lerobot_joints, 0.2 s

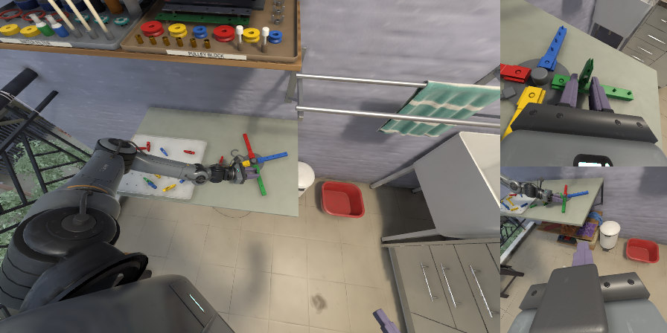R joints -15 113 -56 127 35 27 57, 310 -327 229, 49 76 -43, 84 -55 0, 0. L joints 32 59 -87 92 19 3 -118, 503 245 34, 72 -54 -43, -57 -82 7, 24. Torso joints 514. Base. Camera 209 40 807, 35 29 -89, 63 -77 0
{"right_j1.pos": -15.3, "right_j2.pos": 113.2, "right_j3.pos": -56.2, "right_j4.pos": 127.4, "right_j5.pos": 35.1, "right_j6.pos": 27.5, "right_j7.pos": 57.4, "right_grip.pos": 0, "left_j1.pos": 32.0, "left_j2.pos": 59.5, "left_j3.pos": -86.8, "left_j4.pos": 92.0, "left_j5.pos": 19.1, "left_j6.pos": 3.0, "left_j7.pos": -117.6, "left_grip.pos": 26, "t1.pos": 514.0, "forward.pos": 0.0, "left.pos": 0.0, "turn_left.pos": 0.0}

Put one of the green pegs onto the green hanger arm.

{"right_j1.pos": -15.3, "right_j2.pos": 113.2, "right_j3.pos": -56.2, "right_j4.pos": 127.3, "right_j5.pos": 35.0, "right_j6.pos": 27.5, "right_j7.pos": 57.4, "right_grip.pos": 0, "left_j1.pos": 32.2, "left_j2.pos": 59.5, "left_j3.pos": -86.8, "left_j4.pos": 92.2, "left_j5.pos": 18.9, "left_j6.pos": 2.7, "left_j7.pos": -117.5, "left_grip.pos": 32, "t1.pos": 514.0, "forward.pos": 0.1, "left.pos": -0.2, "turn_left.pos": 0.0}
